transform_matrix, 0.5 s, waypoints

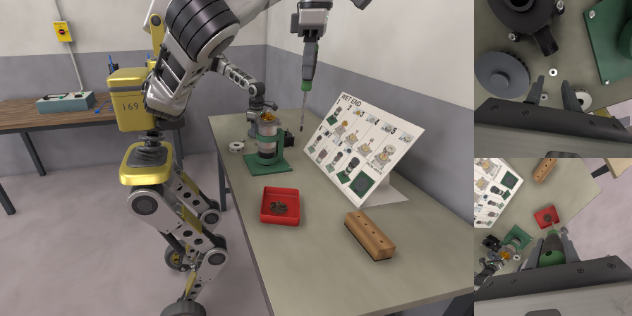R 374 -314 449, -1 0 -100, -50 -87 1, 32. L 394 231 63, 0 0 -100, -62 -79 0, 34. Base. Camera 118 -868 565, 14 86 -49, 98 -17 -2
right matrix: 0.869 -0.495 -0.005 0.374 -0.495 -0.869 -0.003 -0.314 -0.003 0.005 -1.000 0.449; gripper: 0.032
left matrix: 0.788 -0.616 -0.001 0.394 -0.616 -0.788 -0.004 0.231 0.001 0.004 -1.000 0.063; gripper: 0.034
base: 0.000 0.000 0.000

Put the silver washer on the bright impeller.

right gripper: 0.023
left matrix: 0.788 -0.616 0.001 0.395 -0.616 -0.788 -0.005 0.230 0.003 0.003 -1.000 0.012
